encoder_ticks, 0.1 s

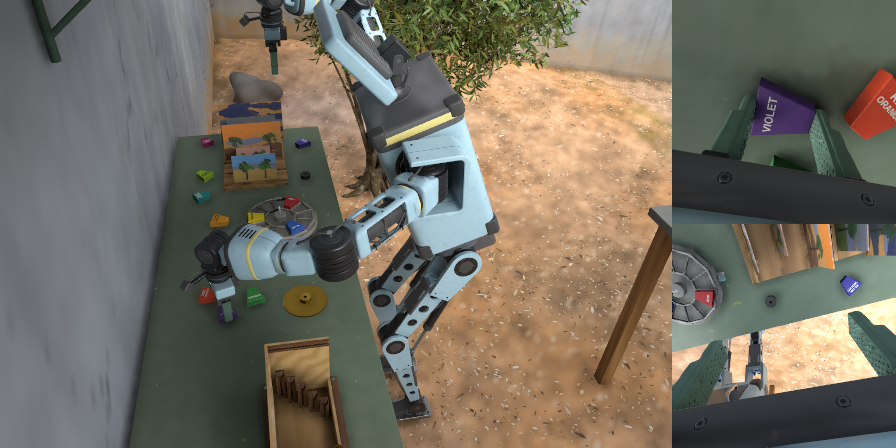R joints 10 134 33 96 135 -97 27, 406 -360 405, 0 0 -100, 0 -100 0, 110. L joints 107 45 -97 75 -91 78 -131, 582 337 24, 0 -1 -100, 32 -95 1, 49. Torso joints 446. Base. Camera 400 1376 1071, -8 -79 -61, -99 11 -1
2161,3576,2418,3144,3583,945,2356,110,3262,2559,941,2904,1017,2935,561,49,446,0,0,2048

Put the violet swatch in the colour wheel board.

2161,3576,2417,3145,3582,945,2356,110,3294,2568,942,2962,1024,2963,634,38,446,0,0,2048
